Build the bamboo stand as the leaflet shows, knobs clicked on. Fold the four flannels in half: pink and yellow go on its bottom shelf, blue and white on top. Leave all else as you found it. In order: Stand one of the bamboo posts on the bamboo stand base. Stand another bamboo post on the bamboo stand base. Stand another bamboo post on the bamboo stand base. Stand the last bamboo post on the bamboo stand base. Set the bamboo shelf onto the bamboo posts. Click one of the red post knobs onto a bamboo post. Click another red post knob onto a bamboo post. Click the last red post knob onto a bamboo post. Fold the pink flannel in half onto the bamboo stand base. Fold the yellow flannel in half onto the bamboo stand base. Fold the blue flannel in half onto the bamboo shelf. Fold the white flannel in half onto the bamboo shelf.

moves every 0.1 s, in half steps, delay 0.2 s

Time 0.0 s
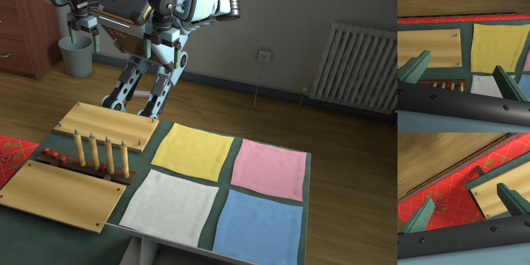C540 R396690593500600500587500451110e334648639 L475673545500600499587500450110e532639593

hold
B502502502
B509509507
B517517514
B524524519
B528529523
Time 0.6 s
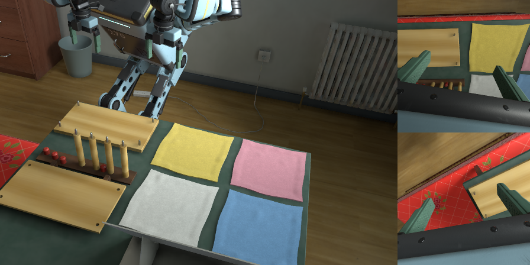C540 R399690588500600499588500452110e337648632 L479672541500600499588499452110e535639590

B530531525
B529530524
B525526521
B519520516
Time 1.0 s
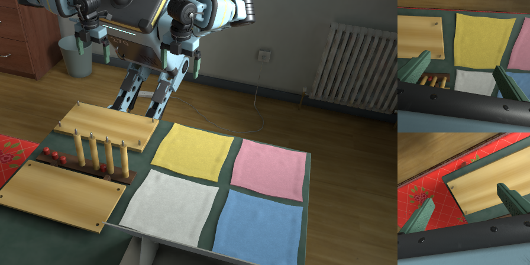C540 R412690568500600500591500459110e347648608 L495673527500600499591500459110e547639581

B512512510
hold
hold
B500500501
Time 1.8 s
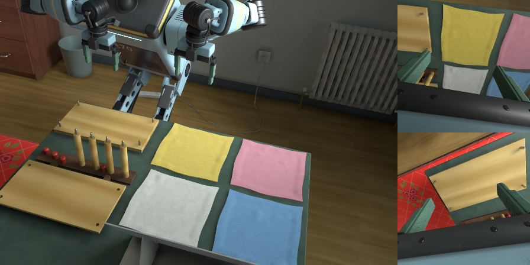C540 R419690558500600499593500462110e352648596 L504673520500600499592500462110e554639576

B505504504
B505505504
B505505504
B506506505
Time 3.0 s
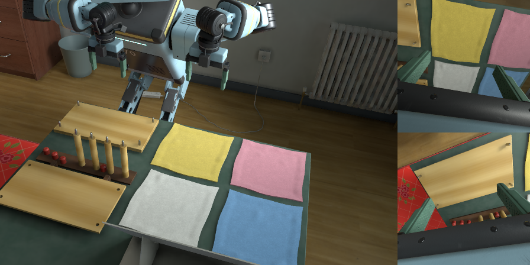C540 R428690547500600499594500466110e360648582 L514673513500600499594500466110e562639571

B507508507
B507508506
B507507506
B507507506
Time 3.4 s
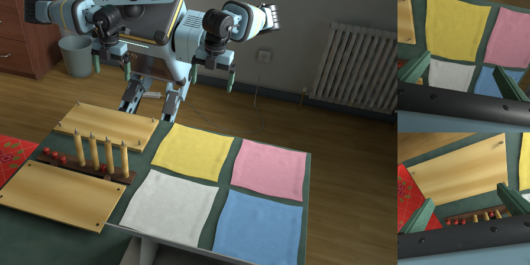C540 R432690543500600499595500468110e363648576 L519673510500600499595500468110e566639569

B507507505
B507507505
B507506505
B506506505
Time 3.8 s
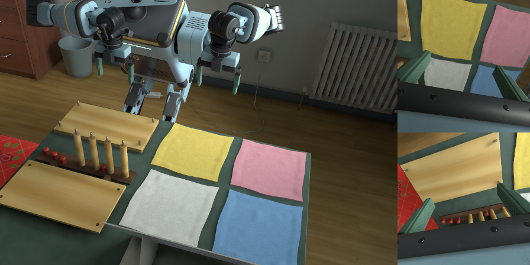C540 R436690539500600499595500470110e366648570 L523673507500600499595500469110e569639567

B505505505
B505505504
B504504503
B504504503
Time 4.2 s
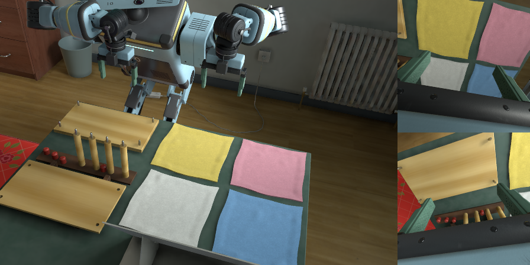C540 R439690535500600499596500471110e369648566 L527673505500600499596500471110e571639565

B503503503
B503503502
B502502502
hold
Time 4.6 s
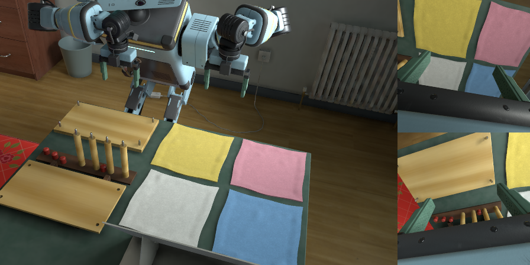C540 R441690533500600499596500472110e370648563 L529673504500600499596500472110e573639564

hold
hold
hold
hold
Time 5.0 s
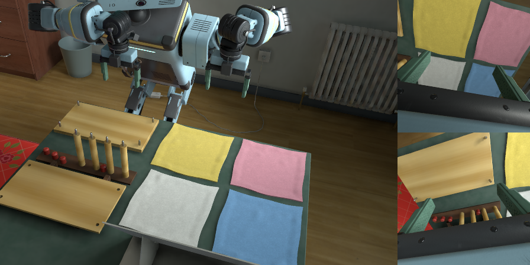C540 R441690533500600499596500472110e371648563 L529673504500600499596500472110e573639564

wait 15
R493506492500500500496
R486514481500500500485
R473528464498500500500
R464538449498500502488
R457546442498500502500
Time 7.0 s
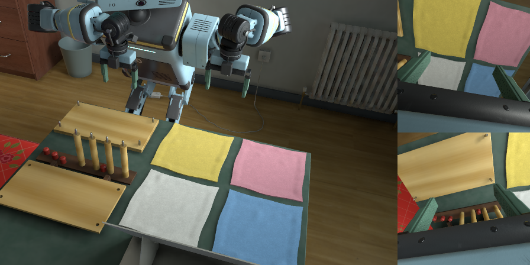C540 R439692530500600499596500472095e369650562 L529673504500600499596500472110e573639564

R454548437498500502487
R450550434e487526495
R452548435496500501487
R454548437
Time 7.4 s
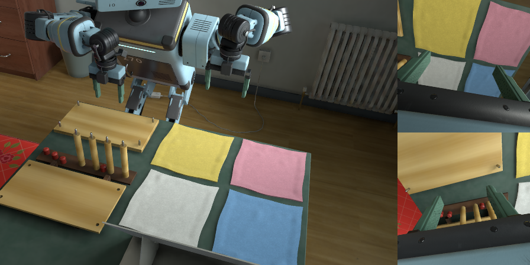C540 R429702517499600498596500472070e366657561 L529673504500600499596500472110e573639564

R454548437496498501489
R453546439
R459542444498500502496
R470532459
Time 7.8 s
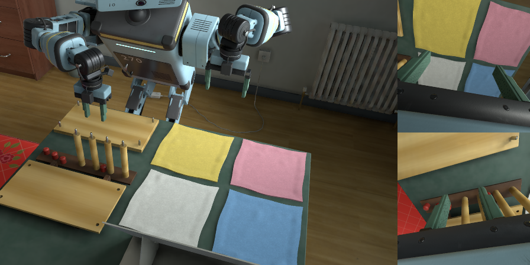C540 R419712503499600496596500473046e365664559 L529673504500600499596500472110e573639564

R483520476
R492508488498500500500
hold
hold
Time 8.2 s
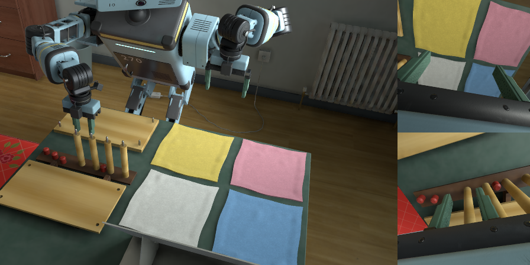C540 R414718495498600495596500473042e366668558 L529673504500600499596500472110e573639564

hold
R499502496
R496504489
R495510476
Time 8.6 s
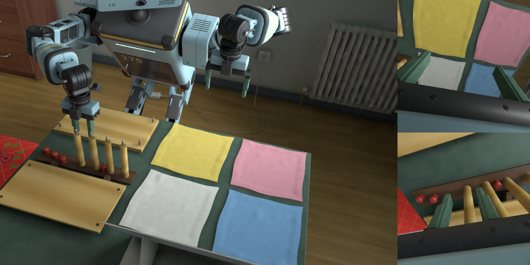C540 R413718494498600494596500473042e366668558 L529673504500600499596500472110e573639564

R492514468
R491516463
R489516463498498502500
R494512472
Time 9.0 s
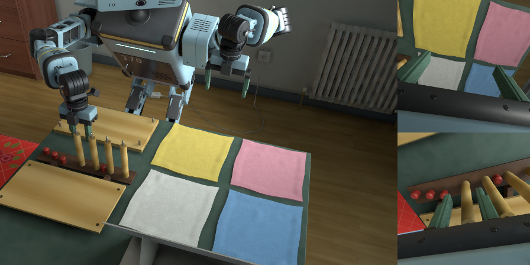C540 R412721488498600495596500473042e371670556 L529673504500600499596500472110e573639564

R495506483
hold
R498502498
R500502500500500500460
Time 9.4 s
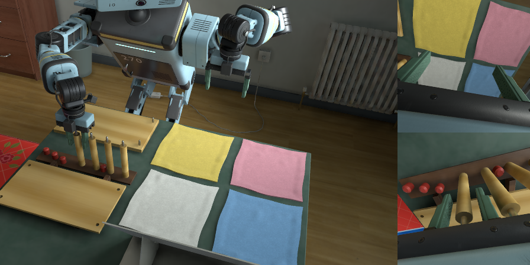C540 R411723484498600494596500474042e375672555 L529673504500600499596500472110e573639564

R500500500500500500460
R502500500500500500463
hold
R500500500
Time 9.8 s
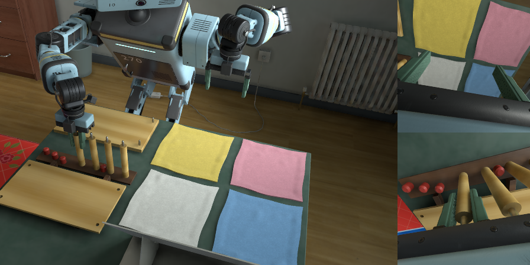C540 R411723484498600493596500474022e375672555 L529673504500600499596500472110e573639564

Re502490500
hold
hold
hold
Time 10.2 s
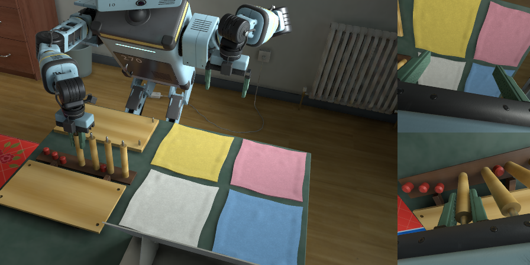C540 R411723484498600494596500474021e375671555 L529673504500600499596500472110e573639564

R500494500
R500488500
R500476500
R500468500
R500464500
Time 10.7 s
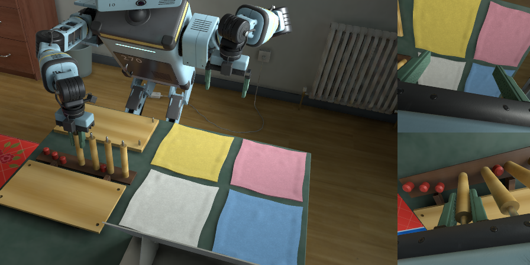C540 R411721484498600493596500474021e375670555 L529673504500600499596500472110e573639564

R500466500
R500474500
R500484500
R500492500
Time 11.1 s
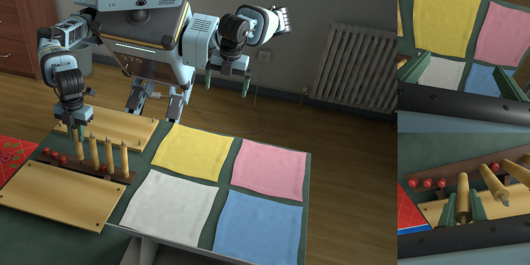C540 R411714484498600493596500474021e377667555 L529673504500600499596500472110e573639564

hold
hold
R496500511
R493500525
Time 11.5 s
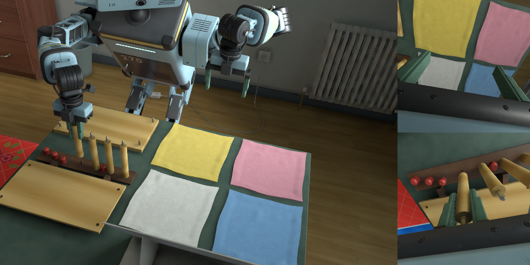C540 R411712484498600493596500474021e377666555 L529673504500600499596500472110e573639564

R486498546
R482498568
R479498583e413486537
R477500589e418486540
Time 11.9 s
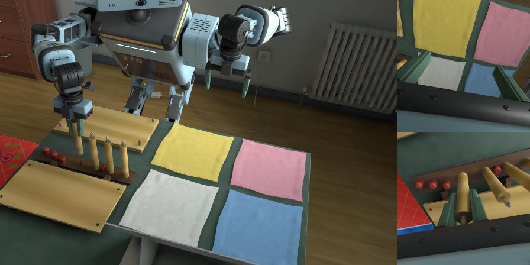C540 R409712491497600493596501474021e364665559 L529673504500600499596500472110e573639564

R477500591e424490543
R477498589e432494543
R477502591e435496546
R477498591e439494549
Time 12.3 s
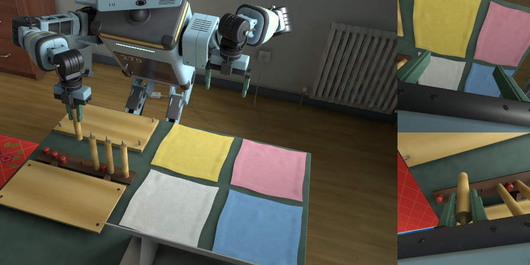C540 R403712510498600493596500474021e347662568 L529673504500600499596500472110e573639564

R477498591e445496548
R477500591e449498549
R477500589e453498549
R477498589e452500553
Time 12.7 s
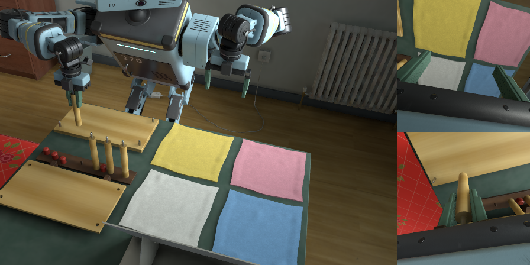C540 R398712530498600493596500474021e334662579 L529673504500600499596500472110e573639564

R477498591e456498556
R477498589e460496557
R478500585
R480500577
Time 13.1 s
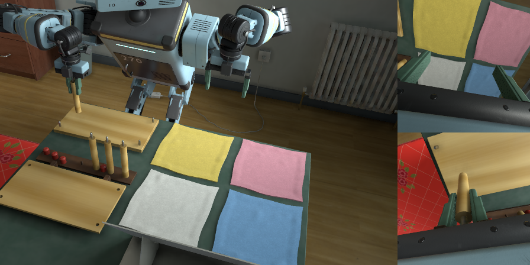C540 R392712552498600493596500474021e324661591 L529673504500600499596500472110e573639564

R484500558
R491500535
R497500516
hold
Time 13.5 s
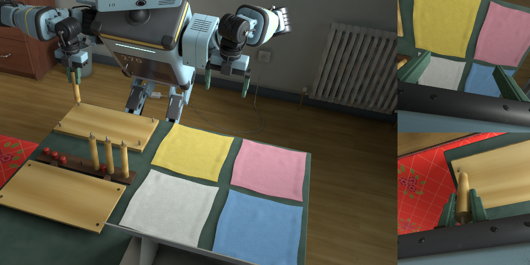C540 R389712564498600493596500474021e319662599 L529673504500600499596500472110e573639564

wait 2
R500500500
R498502500
R498506502
R498510502500500498500
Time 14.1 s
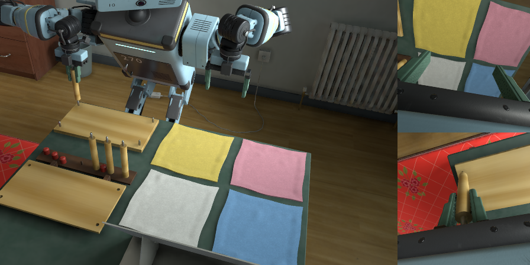C540 R388712565498600494596500474021e319662600 L529673504500600499596500472110e573639564

R498510500
R500510500
R500510500
R500510500
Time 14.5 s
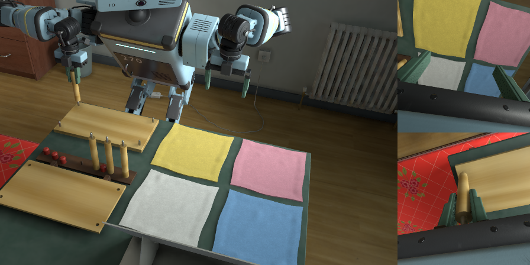C540 R388714565499600494596500474021e318664600 L529673504500600499596500472110e573639564

R500510500
R500510500
R500510500
R500512500
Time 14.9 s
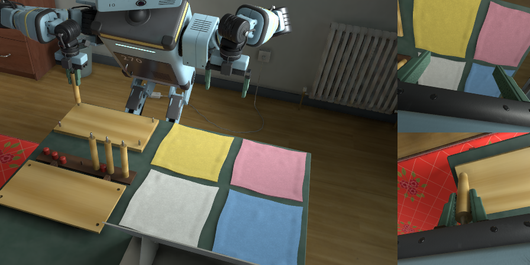C540 R388717565499600494596500474021e318665600 L529673504500600499596500472110e573639564

R500512500
R500510500
R500508500
R500510500
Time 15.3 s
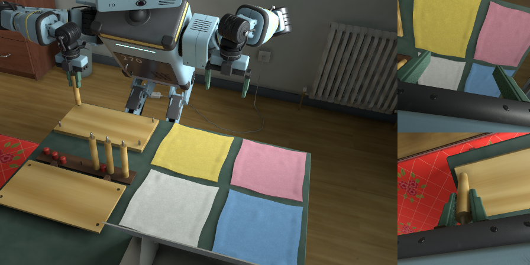C540 R388719565499600494596500474021e318666600 L529673504500600499596500472110e573639564

R500510500
R500508500
R500506500
hold
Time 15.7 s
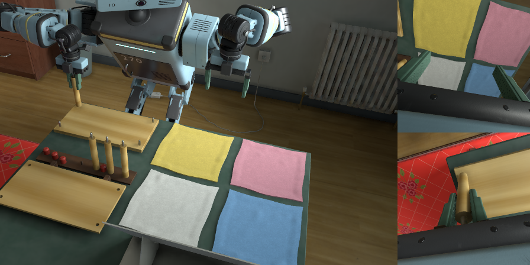C540 R388721565499600494596500474021e318667599 L529673504500600499596500472110e573639564

hold
R500508500
R500510500
R500512500
R500514500
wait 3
R498510500
R498504500
R500500500
R500498500
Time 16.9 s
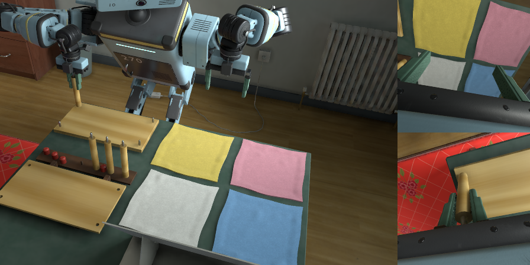C540 R388721565499600494596499474021e318667600 L529673504500600499596500472110e573639564

R500496500
hold
hold
hold
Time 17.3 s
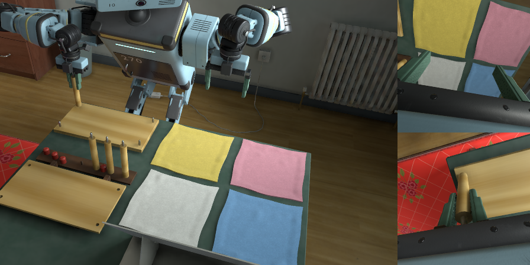C540 R388720565499600494596500474021e318667599 L529673504500600499596500472110e573639564

hold
R500504500
R500510500
R500512500e500500500
R500516500
R500520500
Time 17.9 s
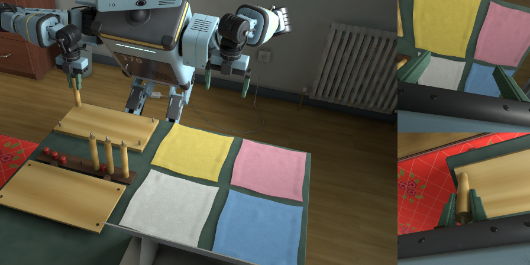C540 R388721565499600493596500474021e318667599 L529673504500600499596500472110e573639564

R500524500
hold
hold
R500516502
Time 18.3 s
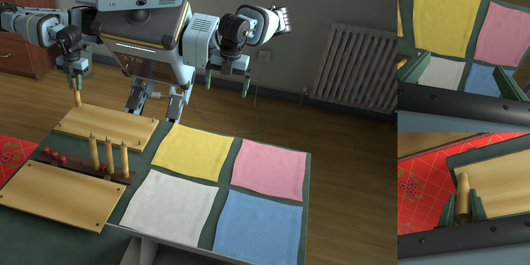C540 R388722565498600493596500474022e318667599 L529673504500600499596500472110e573639564

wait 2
R500508500
R500502500
R500496502
R500490502
R500490500
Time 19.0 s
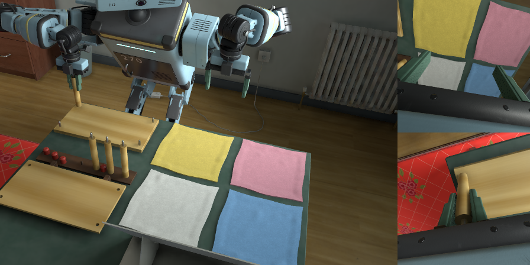C540 R388722565499600494596500474022e318667599 L529673504500600499596500472110e573639564

hold
hold
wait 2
R500504500
R500508500
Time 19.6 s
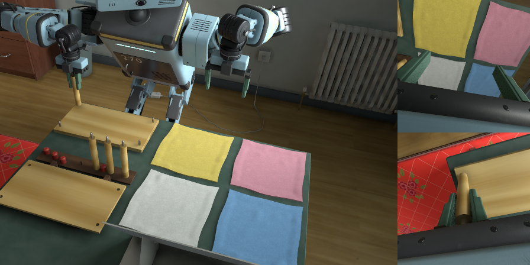C540 R388720565499600494596500474022e318667600 L529673504500600499596500472110e573639564

R500508500
R500508500
hold
hold
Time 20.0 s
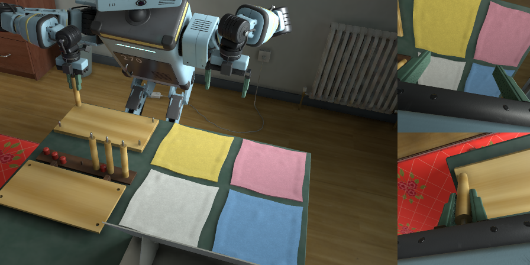C540 R388722565499600494596500474022e318667599 L529673504500600499596500472110e573639564

hold
R500500500
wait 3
R500500500500500500521
hold
hold
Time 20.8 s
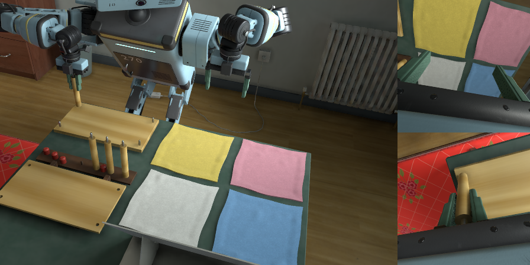C540 R388722565499600494596500474031e318667599 L529673504500600499596500472110e573639564

hold
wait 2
R500494500
R500484498
R499470494
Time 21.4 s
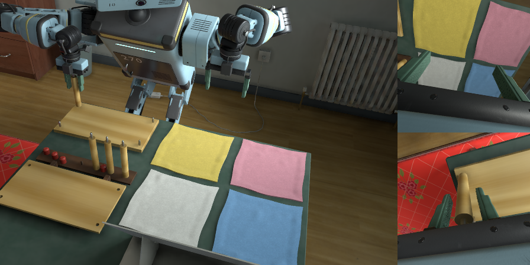C540 R388721565499600494596499474043e318667599 L529673504500600499596500472110e573639564

R495460485
R491462463
R492470441
R503484427498500502500
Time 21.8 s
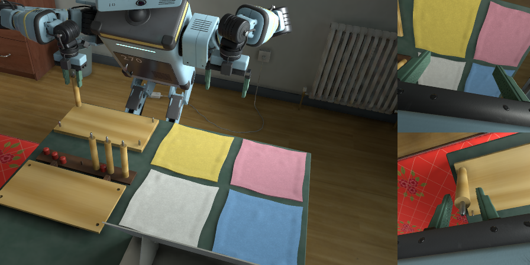C540 R387714561499600494596499474043e319664599 L529673504500600499596500472110e573639564

R518496422e531492449
R535504421496500501500e543488440
R547508422494500501500
R553510423493500503500
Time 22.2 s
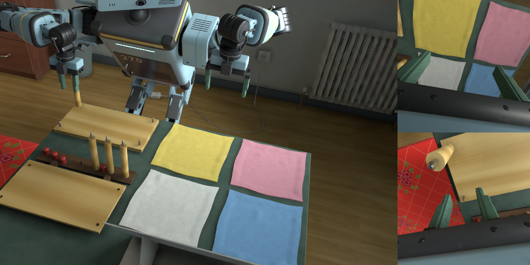C540 R391712545498600492596500474043e326662588 L529673504500600499596499472110e573639564

R555510424
R555510424496500501500
R555510424494500501500
R555510424493500503500e563498452
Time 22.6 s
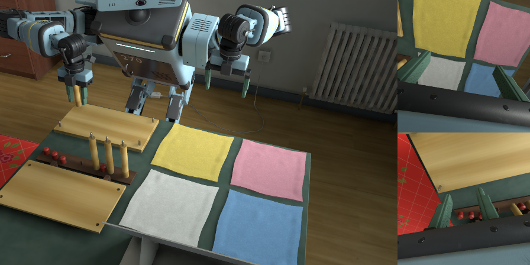C540 R403714528497599489596500474043e338663574 L529673504500600499596500472110e573639564

R554510426493500503500e569498453
R553510423494500501500e571506455
R553510423494500501500e572510460
R553512423494500501500e578512461
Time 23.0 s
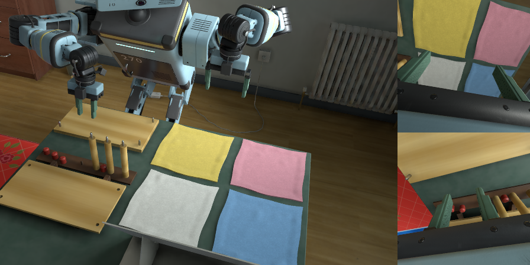C540 R415716512495599485596501473043e354663564 L529673504500600499596500472110e573638564

R550510425493500503500e578510467
R539510429494500501500e571510474
R526514434
R508516440496500501500
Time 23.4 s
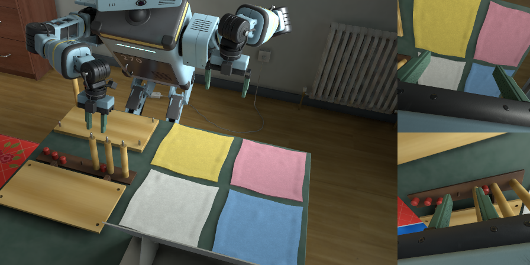C540 R425718496494598482596501473043e370666557 L529673504500600499596500472110e573639564

R495516446
R488516450
R487516456
R490512469
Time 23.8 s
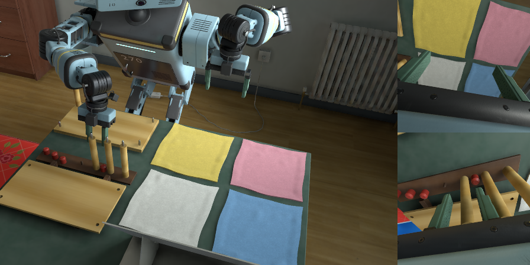C540 R425722484494598481596501473043e380670554 L529673504500600499596500472110e573639564

R494506480
R498502489
hold
hold
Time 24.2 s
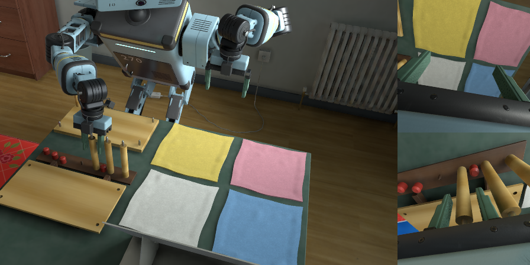C540 R424723479494598480596501473043e384672553 L529673504500600499596500472110e573639564

R500500502500500500460
R500500500500500500460
R500500500500500500467
R500500500
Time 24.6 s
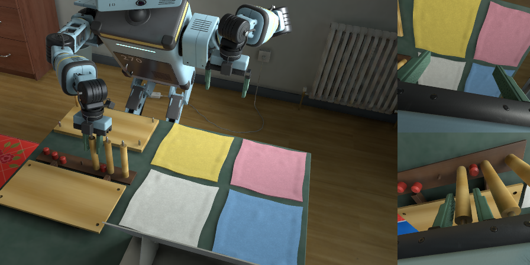C540 R424723479494598480596501473022e384672553 L529673504500600499596500472110e573639564

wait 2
R500494500
R500488500
R500476500
R500466500
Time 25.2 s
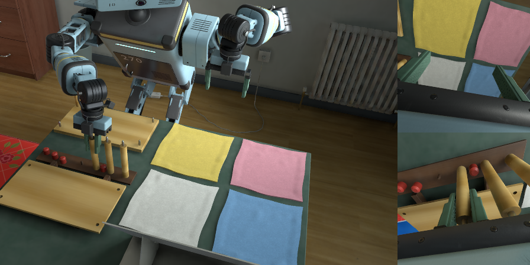C540 R424723479494598480596501473022e384672553 L529673504500600499596500472110e573639564

R497460505
R489462512e483472505
R474472525e455476509
R463484541e427482517
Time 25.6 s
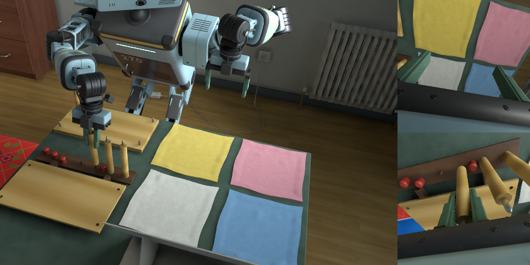C540 R423715479494598480596501474022e383667554 L529673504500600499596500472110e573639564

R452494555e412486522
R444498564502500498500e406486531
R441500567
R441500567
